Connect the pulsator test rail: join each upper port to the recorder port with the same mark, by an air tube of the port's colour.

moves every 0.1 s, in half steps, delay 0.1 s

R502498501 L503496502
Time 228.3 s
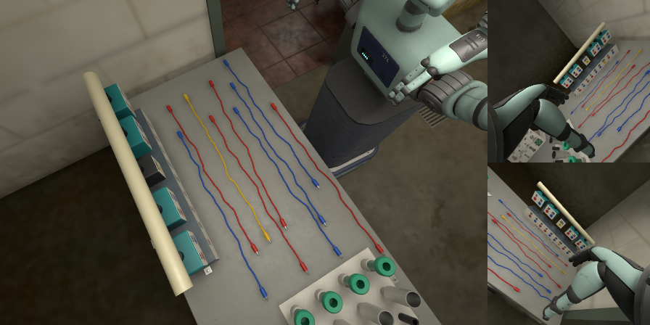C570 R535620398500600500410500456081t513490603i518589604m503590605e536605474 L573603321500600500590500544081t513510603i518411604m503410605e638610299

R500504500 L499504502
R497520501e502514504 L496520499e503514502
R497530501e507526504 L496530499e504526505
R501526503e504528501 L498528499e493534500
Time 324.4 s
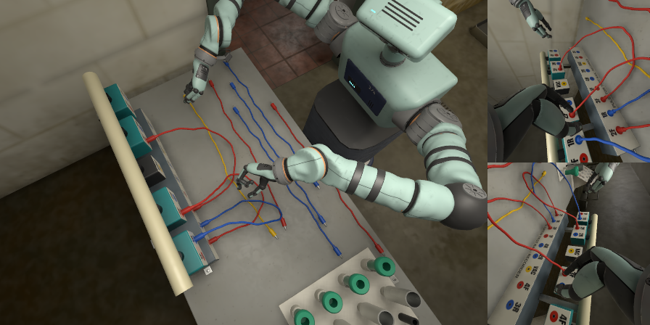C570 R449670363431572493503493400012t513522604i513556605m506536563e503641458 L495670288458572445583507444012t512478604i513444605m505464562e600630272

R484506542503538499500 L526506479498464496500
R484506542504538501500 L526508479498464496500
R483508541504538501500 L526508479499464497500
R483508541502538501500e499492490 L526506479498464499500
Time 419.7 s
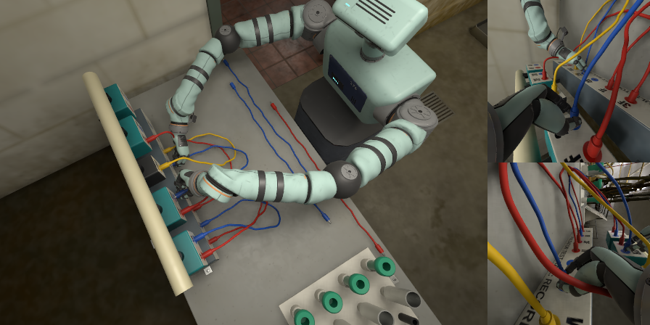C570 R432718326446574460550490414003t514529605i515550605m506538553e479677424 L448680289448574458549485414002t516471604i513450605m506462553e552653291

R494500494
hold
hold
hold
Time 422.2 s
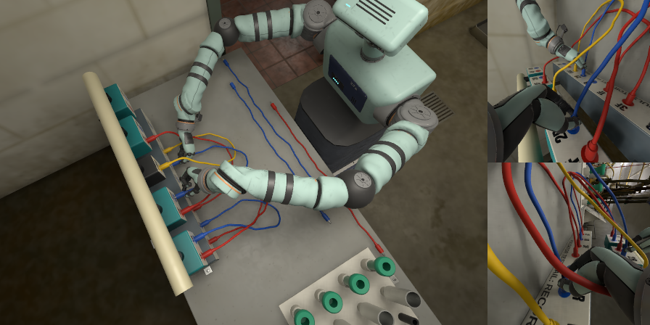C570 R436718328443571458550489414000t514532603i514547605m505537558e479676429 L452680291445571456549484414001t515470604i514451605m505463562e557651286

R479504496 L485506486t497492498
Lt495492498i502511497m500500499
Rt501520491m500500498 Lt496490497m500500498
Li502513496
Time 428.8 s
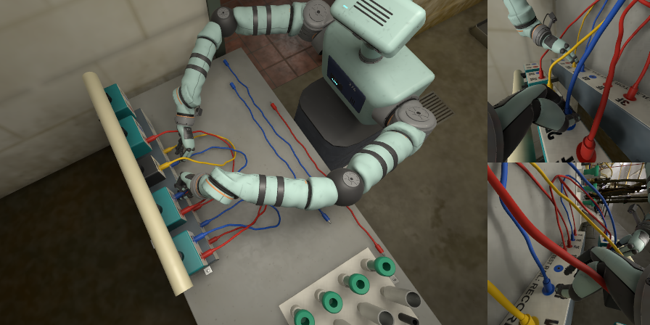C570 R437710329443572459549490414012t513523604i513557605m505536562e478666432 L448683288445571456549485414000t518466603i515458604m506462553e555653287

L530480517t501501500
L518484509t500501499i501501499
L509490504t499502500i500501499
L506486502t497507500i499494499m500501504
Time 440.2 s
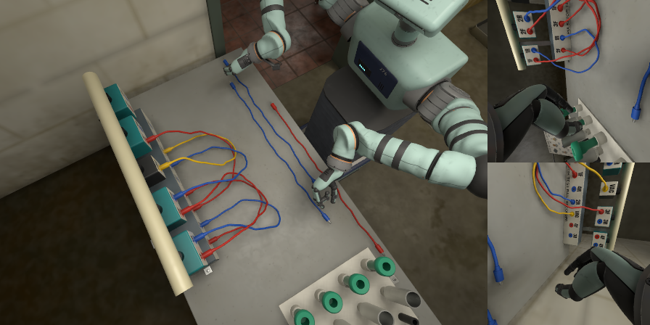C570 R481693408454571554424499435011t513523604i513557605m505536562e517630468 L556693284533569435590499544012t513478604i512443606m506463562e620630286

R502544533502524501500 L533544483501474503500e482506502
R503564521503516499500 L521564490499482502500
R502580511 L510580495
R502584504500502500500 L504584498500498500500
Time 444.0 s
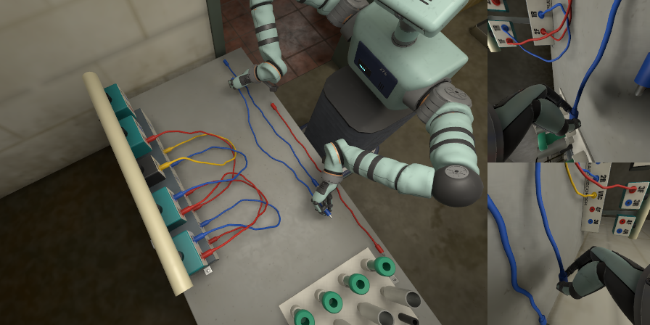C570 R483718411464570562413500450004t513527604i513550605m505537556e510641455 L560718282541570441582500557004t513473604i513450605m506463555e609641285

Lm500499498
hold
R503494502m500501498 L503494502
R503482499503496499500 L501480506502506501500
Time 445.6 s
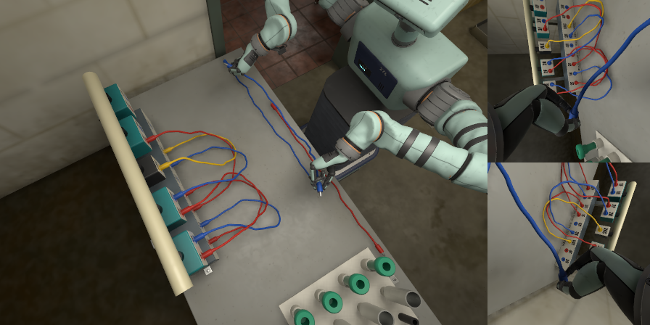C570 R483678394435564540461517410003t513528604i513549605m506538553e519629470 L544678294497573432600502498003t513472604i513451605m506462553e630631284

R490482439509462497500 L433482533502536504500
R489484440509462497500 L436482532502536504500
R489482440509464497500 L434484531502536504500
R490482439508464495500 L434484531505536503500
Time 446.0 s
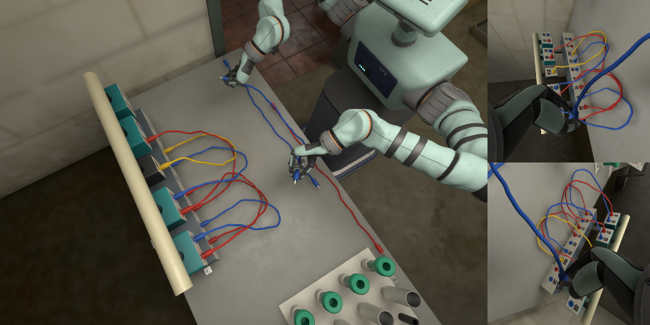C570 R480675379427563526487525404003t513528604i513549605m506538553e517629464 L528674302478574437596504471003t513472604i514451605m506462553e623631284

R488482437508462495500 L433484533505536503500
R487482439508462498500 L433484533502538504500
R488482442508464498500 L433484533502538504500
R489482440509464497500 L433484533503536502500
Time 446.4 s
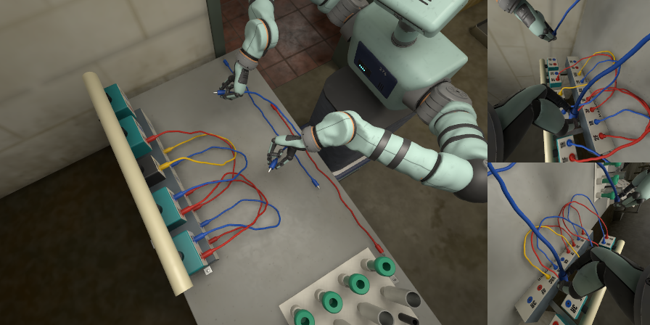C570 R476671363424565508518532407003t513528604i513549605m506538553e514632453 L510670310458575449582507443003t513472604i514451605m506462553e613634286

R487480439509464497500 L433484530503536502500e449514517
R486480441508464498500 L433486530502536504500
R490482443507464497500 L437486530502534504500
R492486454506470499500 L449488524503528502500
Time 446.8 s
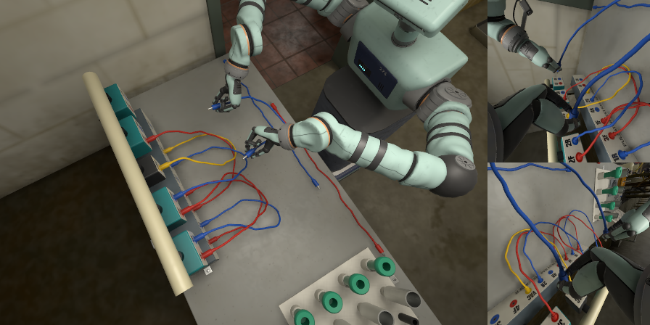C570 R473668350426567494541537417003t513528604i513549605m506538553e513635443 L496667316446575461566509425003t513472604i514451605m506462553e604636289

R495488468504480501500 L464490519502520501500
R499490483503490499500 L482494512501510503500
R503494495500496500500 L497496505499504502500
Rt501518493i503482492 Lt503481493i503519492
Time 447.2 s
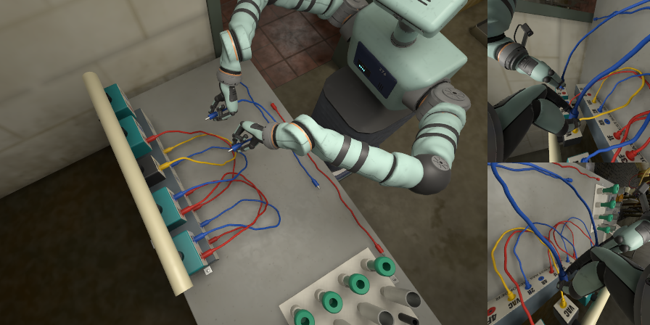C570 R472666343429569486552539424003t513528604i513549605m506538553e513638434 L489666319441575470556510418003t513472604i514451605m506462553e596642292

Rt500511497i502489496 Lt503488496i502512495
Rt500508498i500491497 Lt503491497i501509496
Rt503507498
Rt505509498 Lt502491497
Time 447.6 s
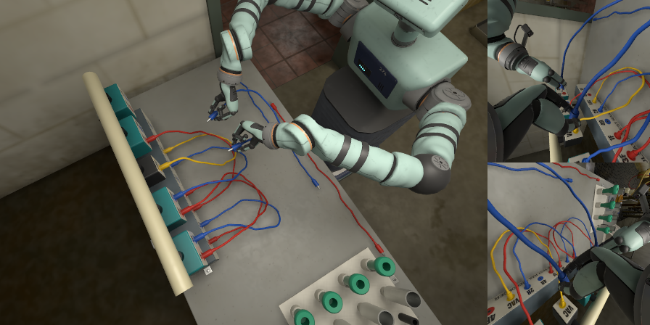C570 R472666343428568486552539424004t511527604i515550605m506538553e513638434 L489666319441575469556510418004t514472604i514450605m506462553e596642292

Ri500491497 Li501510497
L505496503
hold
hold
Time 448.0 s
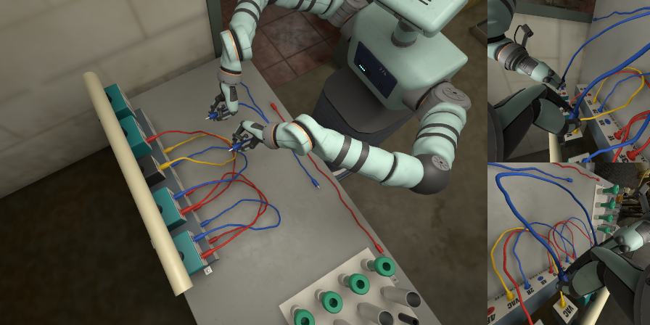C570 R472666343428568486552539424004t514527604i513550605m506538553e513638434 L489666319441575469556510418004t514472604i513450605m506462552e596642292

hold
hold
hold
Rt500509497
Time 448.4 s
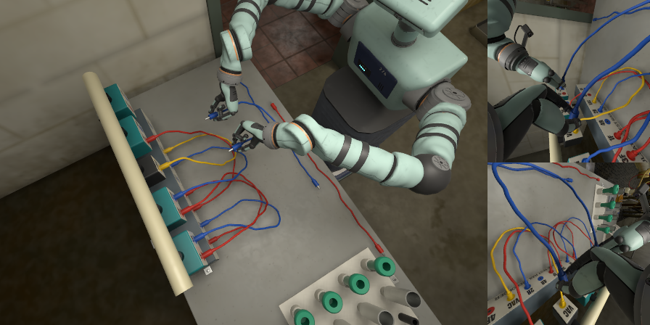C570 R472666343428568486552539424004t514527604i513550605m506538553e513638434 L489666319441575469556510418004t514472604i513450605m506462552e596642292

hold
hold
Re475582479 Le492506502
Re470608469
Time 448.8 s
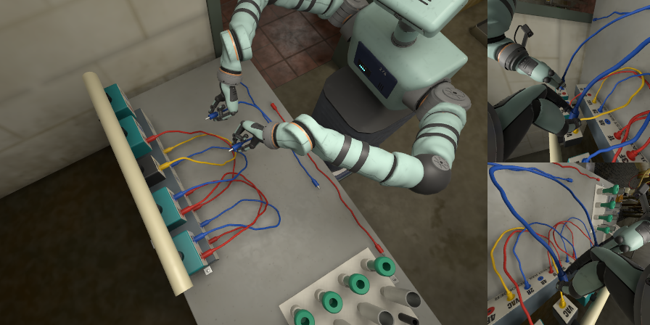C570 R473666343428568485552539424004t514527604i513550605m506538553e513638434 L489666319441575469556510418004t514472604i513450605m506462552e596642292

R494500506500502500500t500511496i502490496e486582470 Lt500490498
Rt500514495i502487495e496562466
Rt501516494i503485494e501562462
Rt501518493i503483493e507560457
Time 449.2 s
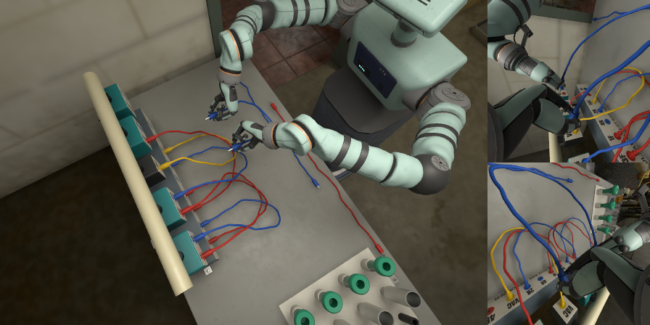C570 R472666343428568485552539424004t513528604i513550605m506538553e508657428 L489666319441575469556510418004t513473604i513450605m506462552e596642292

Rt502520491i504481491e513556454 L503496502
Rt502521491i503479490e518552450
Ri504479490e525548444
Re528540447
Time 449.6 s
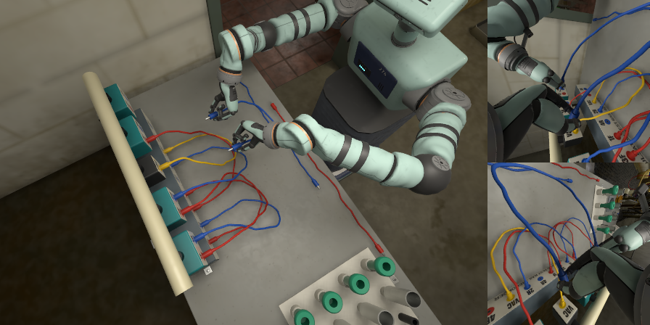C570 R472666343429568485552538424003t513528604i514549605m506538553e511669419 L489666319441575469556510418004t513473605i513450605m506462552e596642292

hold
Re509506487
Rt502515495i502485494
Rt501508497i500492497
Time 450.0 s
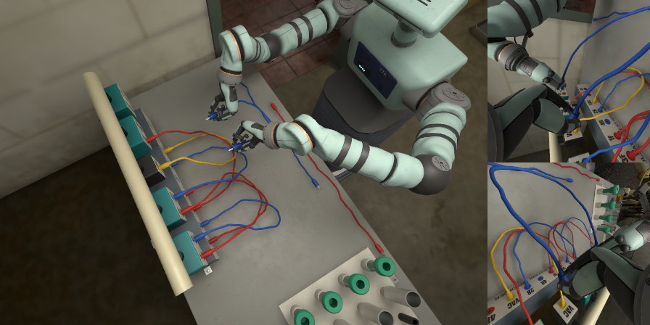C570 R472666343428568486552539424003t513528604i514550605m506538553e514675412 L489666319441575469556510418004t513473605i513450605m506462552e596642292

hold
hold
hold
B501499500
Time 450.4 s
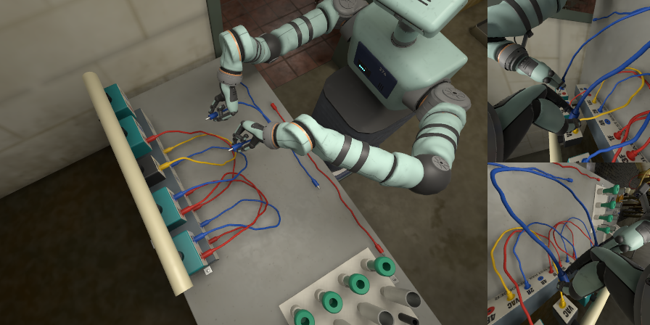C570 R472666343428568486552539424004t513528603i513550605m506538553e514674412 L489666319441575469556510418004t513473605i513450605m506462552e596642292

B506492497
B514480493
B523468490
B529460487
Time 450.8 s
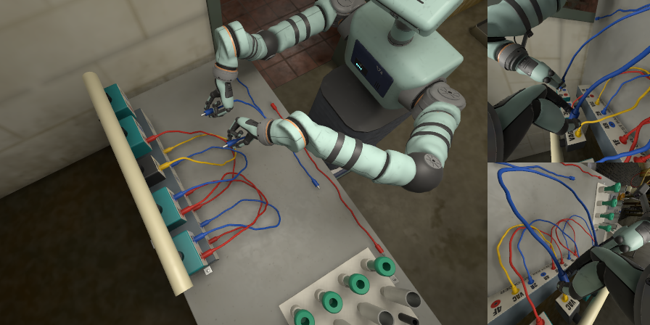C570 R463666350428568487550539423004t513528603i513550605m506538553e505675419 L480665325440575471554511417004t513473605i513450605m506462552e584642297

B532455485
B533455485
B531458486
B526464488
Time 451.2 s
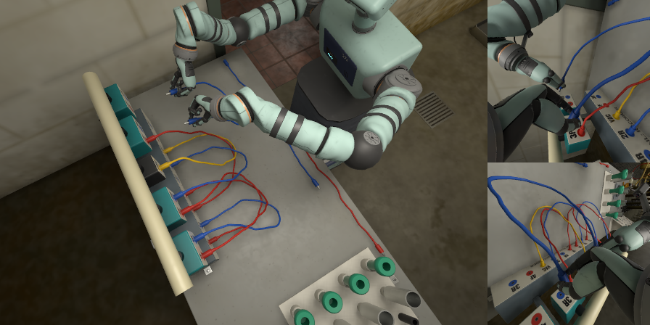C570 R439667367428568490548539421004t513528603i513550605m506538553e488675431 L454666342440575473551510414004t513472605i513450605m506462552e564642306

Lt502490496 B520473491
B511485495
R509494497
hold
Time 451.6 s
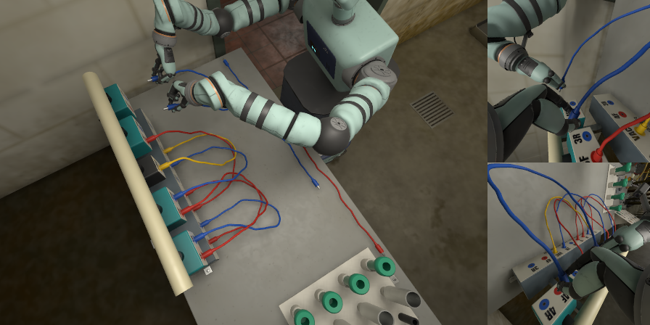C570 R426667376428568491546538420004t513528603i513550605m506538553e475674441 L441666351439575474549510413004t513472604i513450605m506462552e548642314

hold
hold
hold
hold
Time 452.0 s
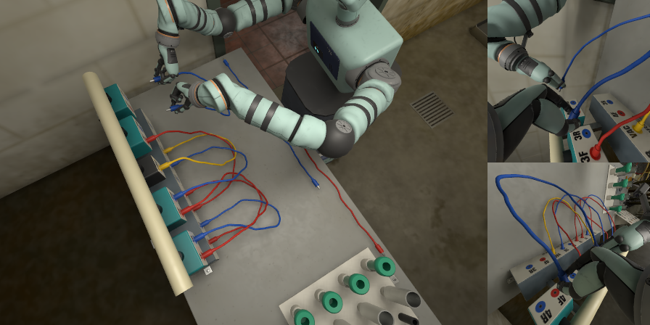C570 R428666375427568492546539420004t513528603i513550605m506538553e476674441 L443666350439575474549510413004t513472604i513450605m506462552e547642314

hold
hold
hold
hold
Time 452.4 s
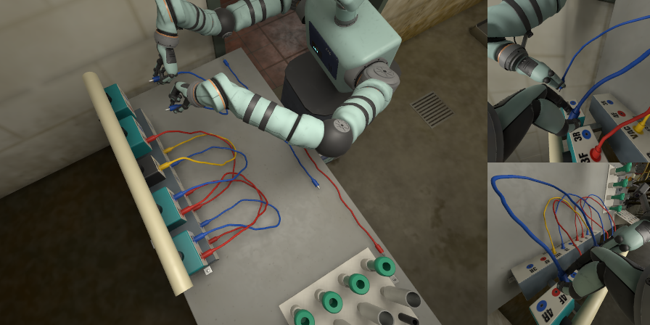C570 R428666376427568492546539420004t513528603i513550605m506538553e475674441 L443666350439575474549510413004t513472604i513450605m506462552e547642314

hold
hold
hold
hold
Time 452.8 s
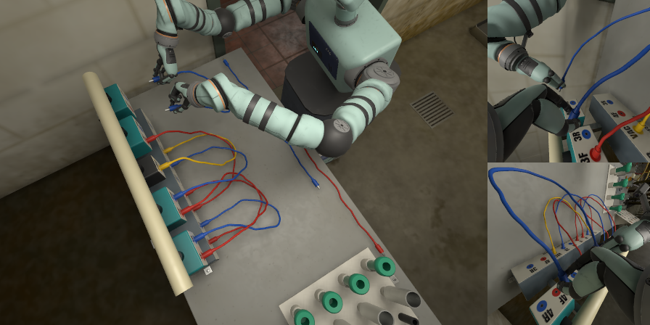C570 R428666376427568492546539420004t513528603i513550605m506538553e475674441 L443666350439575474549510413004t513472604i513450605m506462552e547642314

hold
hold
hold
hold
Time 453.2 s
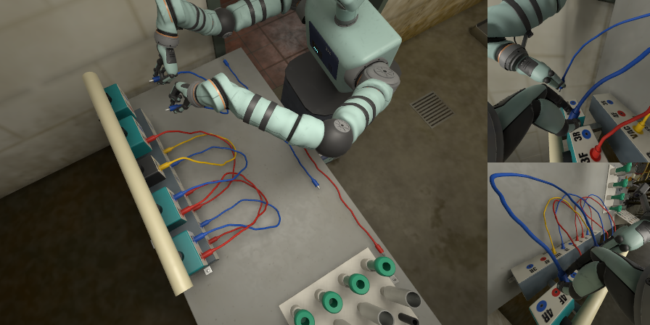C570 R428666375427568492546539420004t513528603i513550605m506538553e475674441 L443666350439575474549510413004t513472604i513450605m506462552e547642314

hold
hold
R500512500 L502498501
R496530499 L500502500
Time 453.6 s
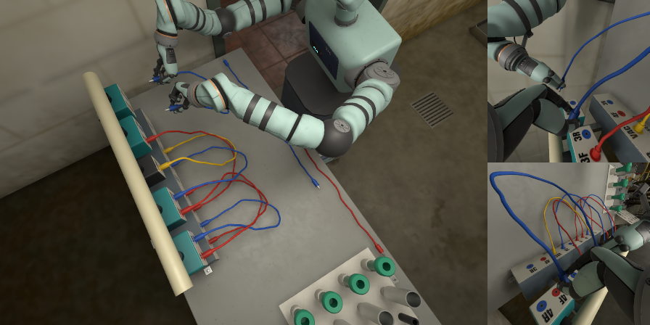C570 R428667375427568492546539420004t513528603i513550605m506538553e475674441 L443666350439575474549510413004t513472604i513450605m506462552e547642314

R489554498 L496506499
R484576495501500498500 L492508497
R483588493 L492512497
R483590493 L491514499500498500500
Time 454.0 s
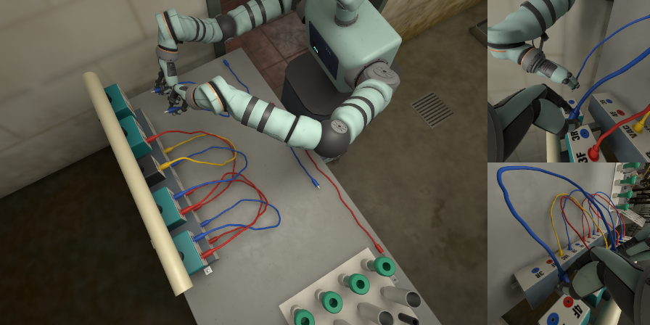C570 R424684374428569492546539420004t513528603i513550605m506538553e476685442 L441669349439575474549510413004t513472604i513450605m506462552e546644314

R487588494 L488516504
R491586496501502498500 L483522508
R495584497 L477528514
R495582497 L474532514
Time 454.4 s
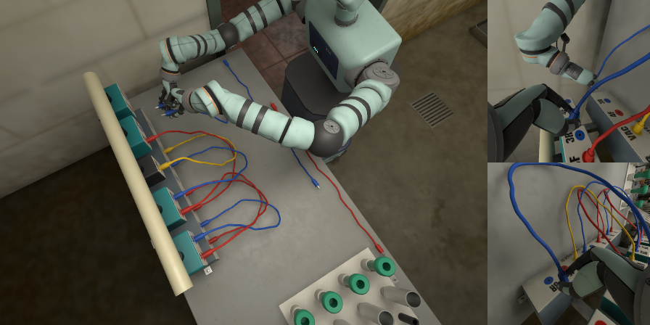C570 R421701372428569493546539420004t513528603i513550605m506538553e478693444 L437673350439575474550510414004t513472604i513450605m506462552e543646316

R493570496 L471530507
R490554493 L468526498
R485536490 L466520490t502487496i502512496
R483522489i502489496 L465516484t502485495i502514495
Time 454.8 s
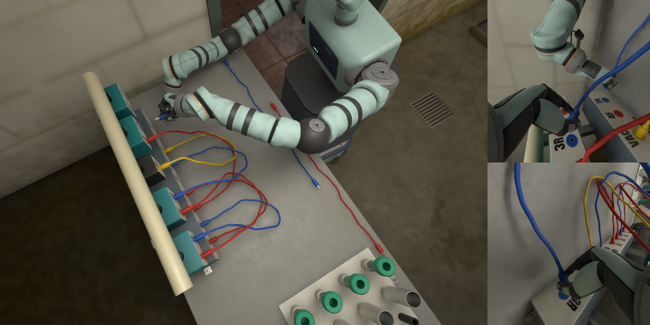C570 R418716371428569493546539420004t513528603i513550605m506538553e480699445 L430680350439575474550510414004t513472604i513450605m506462552e537651320

R488512492t501512496i502487495 L474510485t502483494i503517494
R493506496t501510497i502489496 L487506491t502481493i503519492
Rt501508498i502491497 L497500498t503479491i504521490
Lt503481492i501519491
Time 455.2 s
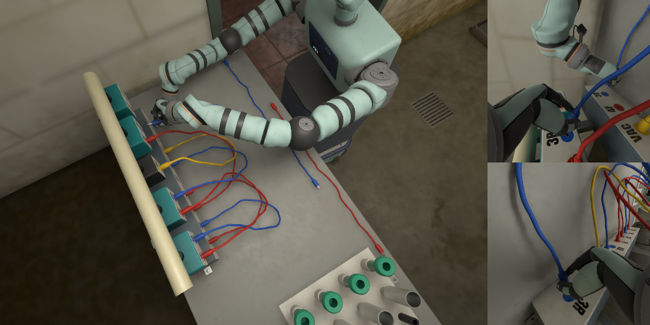C570 R415720369428569493546539420004t513527603i513550605m506538553e480698442 L424683347439575474550510414003t512471604i517451606m506462552e533656324

Ri501491497 Lt504488496i498512495
Lt504491498i500509497
Lt504491497
hold
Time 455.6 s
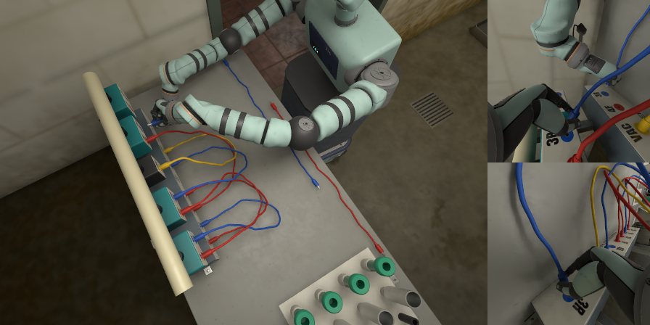C570 R415720369428569493546539420004t513527604i513550605m506538553e480697442 L424683347439575474550510414004t513472604i513450605m506462552e532657325

Lt502490497
hold
hold
R498496496 L496496495
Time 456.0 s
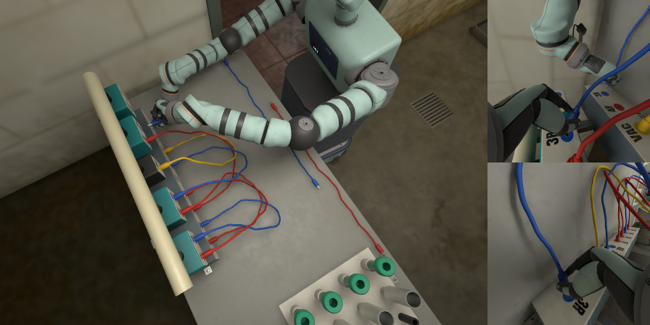C570 R415720369428569493546539420004t513527604i513550605m506538553e480697442 L424683347439575474550510414004t514472604i513450605m506462552e532657325

R492494490 L489496491
R489494488 L488498490t501489496i502511496
R489496491 L488498492t501486495i502513495
R492494495 L492496495t502484494i503515494
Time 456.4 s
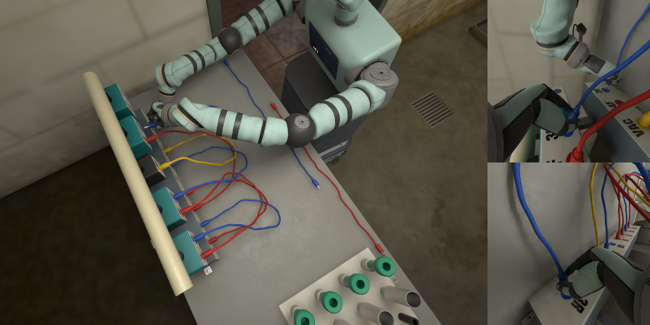C570 R413720366428570493546539420004t513527604i513550605m506538553e480694439 L421683345439575474550510414004t514472604i513450605m506462552e530658327

R493494496 L493494496t502482493i503518493
R497490498 L498490499t502489496i502511496
R500490500 L502486501t501491497i501509497
Rt500512496i502489496 L503488499
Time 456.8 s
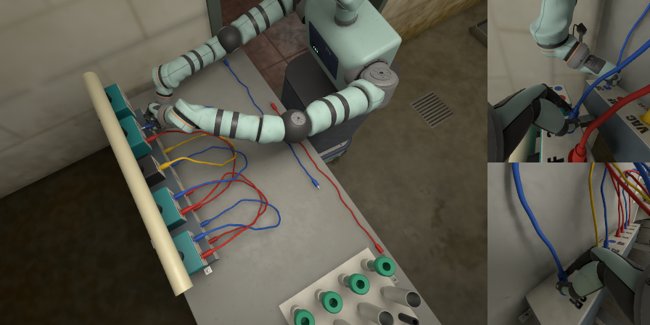C570 R411719365428569493546539420004t514527604i513549605m506538553e480690436 L419682344439575474549510414003t514472604i513450605m506462552e528659331

R502494501t500514495i502487495 L503492499t501488496i502512495
Rt500517494i503485494 Lt501485495i503515494
Rt500519493i503483493 Lt501483494i503517493
Rt500520492i503480491 Lt501481493i503518493
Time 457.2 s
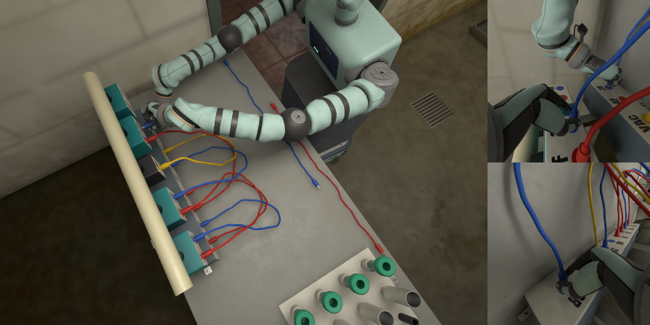C570 R411719365428569493546539420003t514528604i514549605m506538553e480689436 L419681344439575474550510414003t514472604i514451605m506462552e528658332

Rt500521491i503479490 Lt501479492i503521491
Lt502478491i504522490
Rt501521491
L504496501
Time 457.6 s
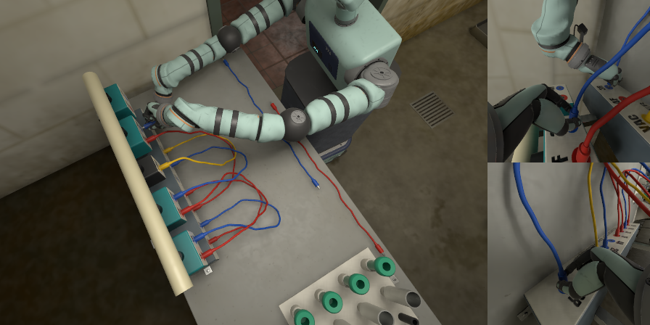C570 R411718365428569493546539420003t514528603i515549605m506538553e480689436 L419681344439575474550510414003t514472604i514451605m506462552e528658332

L503496499
R498496499 L499496497
R495498497 L496496495
R493498496 L493498493
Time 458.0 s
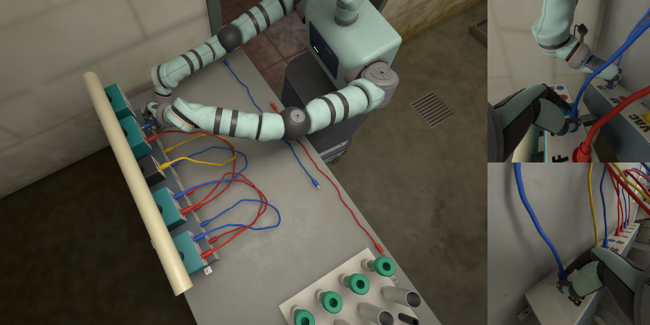C570 R410718365428569493546539420003t514528603i515549605m506538553e480688435 L419681344439575474549510414003t515471604i514451605m506462552e527659332

R493498496 L492500490
R495498497 L495500490t499479491
hold
R496498499499500502500
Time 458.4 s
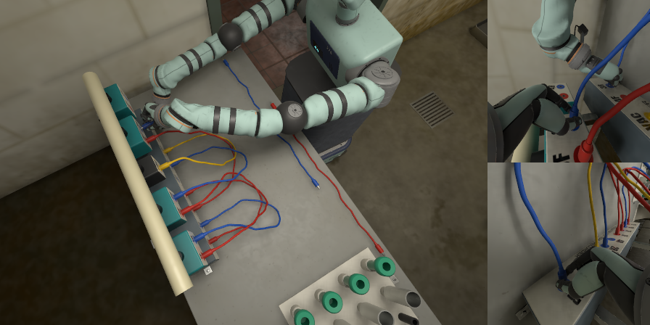C570 R409718364428570493546539420003t516528603i515549605m506538553e481683433 L417681343439575474549510414002t516471604i514451605m506462552e525659336

hold
Lt498479491
Rt498516494i501484493 Lt498484494i503517493
R500498500t499505498i500494498 L499498497t499494498i501506498
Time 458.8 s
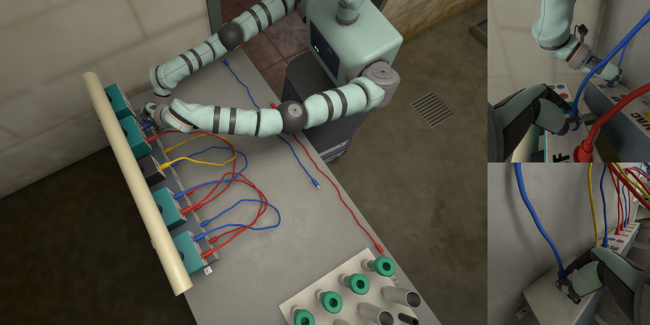C570 R409718364428569493546539420003t516528603i515549605m506538553e481683433 L417681343439575474549510414002t516471604i514451605m506462552e525659337

R502496501t500499500i501500500 L502498501t500501500i499500500
Rt500499500i501501500 L503498502t500501500i497499500
R505496503t500499500i501502500 L505496503499500502500t500501500i498498500
R517496511499498502500t500499500 L516492508498500503500t500502500i499498500
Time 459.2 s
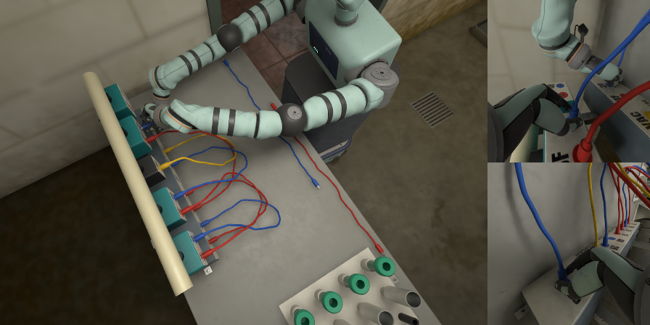C570 R409718363428569493546539420006t516526604i515551605m506538553e481684433 L417681343439575474550510414005t517473604i514449606m506462552e526659335

R530498517497496505500 L529494514497500505500i499497500e525490459
R533498519496498507500 L535496516496500507500t500502500
R530498520497498505500t496498501i498500501m500499510 L532498514497500505500t496499501i500504500m499502510
R520498513i498498501 L520498510t496497501
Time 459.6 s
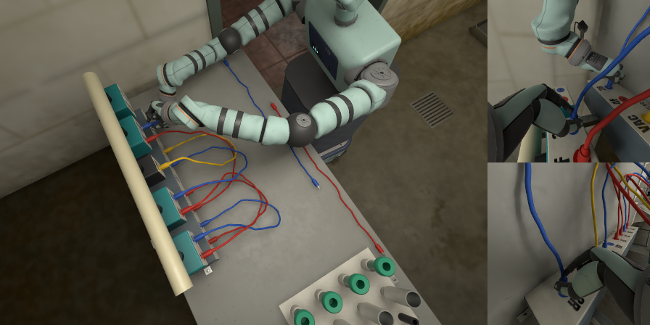C570 R414719366426566490545539420008t516525604i515552605m506538553e480695440 L422681345436572471550510414009t517475604i513446606m506462553e531656327

Ri499497500 L508498505
R502498501t500510498i501491497m500500502 L503498502500500500500t499497499i500504499
Rt500503500i500498500m500500501 Lt500497500i499500500
R500494500t500504500 L501496498
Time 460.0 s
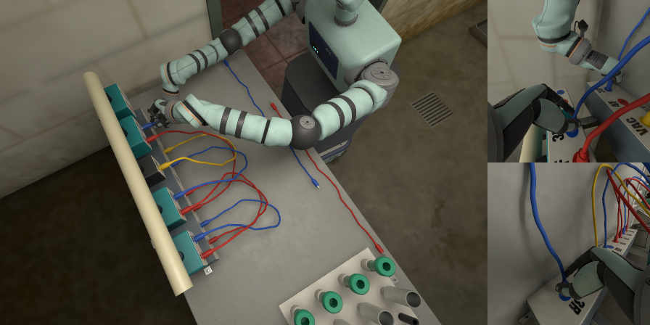C570 R415719367426566490546539420002t513527604i514547604m506537562e480699443 L423681346436571471550510414002t513472605i514452605m505464562e533655324

R497494498t500507498i501493498m500500499 L498494499i500499500
R497496498t501517494i503482492m500500497 L498496499
R497498501t500501500i500502500m499500500 L498498496
R494498498t499500501m500500501 L494498494t499499499
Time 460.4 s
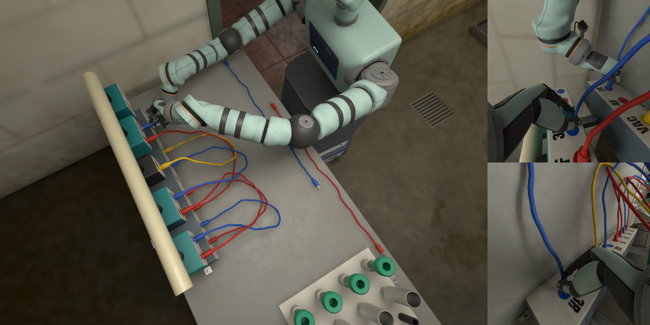C570 R414719367426566490546539420000t514530604i516546605m506537561e480697442 L422681345436571471549510414001t514471605i514451605m505464562e532656325

R489498498t499501500i497499500 L491500492t499494498i500504499
R489500495t500509497i500489496m500500499 L489502491t498491497i501508497m500500498
R487502494t499505498i501492498m500500498 L488502490i501509497
R486504496t498506498i501491497m500500497 L488504490t495492498
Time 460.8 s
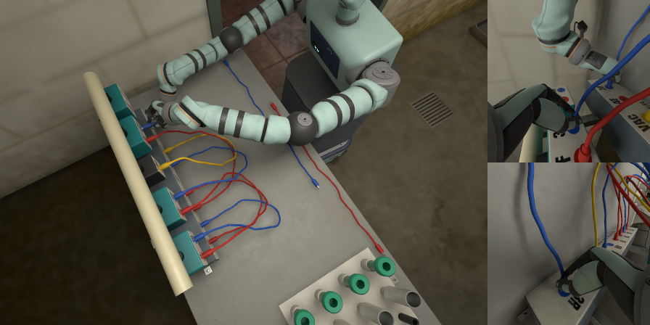C570 R413719366426566490546539420001t516529604i513549606m505537561e480695440 L421680345436571472549510414001t517471605i513450605m505464562e531657327

R486502496t496507498i501490497 L488506490t493492498m500500498
R488504497t495508498i501488496m500500498 L488506490
Lt495491498i501508498
Rt494510497i502486495m500500498 L491508492
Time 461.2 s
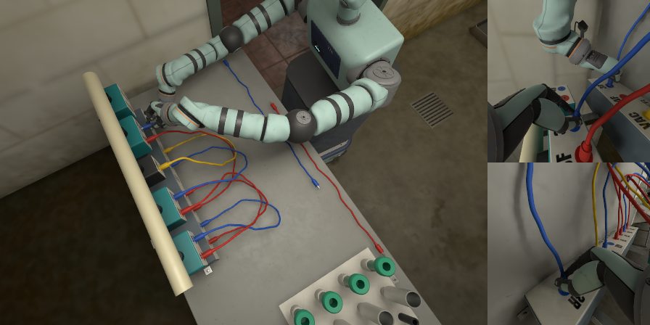C570 R412719366426566490546539420001t519529604i513549606m505537559e480693439 L420680344436571472549510414002t514471605i513450605m505463560e529658329

Rt496512496i503485495m500500498 Lt503489497i501510497m500500499
Rt499512495i502489495 Lt504488496i502512496m500500498
R504488501t500512495i502490495m500500498 L504496498t504487496i502514496
R501488498t500513495i502489495 L502496497t504486495i502514495
